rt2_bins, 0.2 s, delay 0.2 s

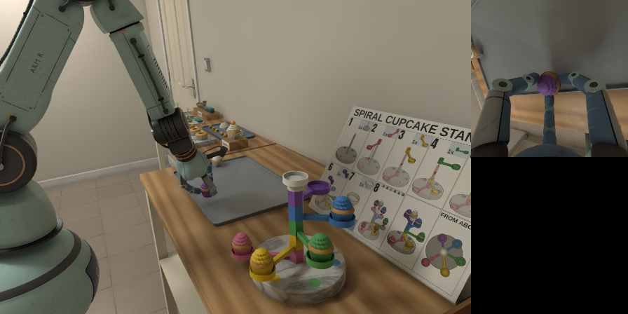R 430 100 941, 39 32 -86, -66 -55 -50, 37, tips 0 -27 147, 23 13 147, -23 13 147. Base. Camera 140 -759 1344, 39 86 -33, 90 -44 -8

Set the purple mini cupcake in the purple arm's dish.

0 140 93 145 128 128 114 216 128 128 128 128 128 128 128 128 128 128 128 128
